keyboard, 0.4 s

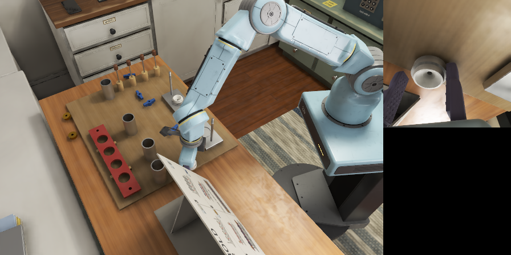R -14 817 566, -1 100 0, 21 0 98, 52. Camera 1703, -1 76 65, 100 2 0

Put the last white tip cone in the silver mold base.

> x19
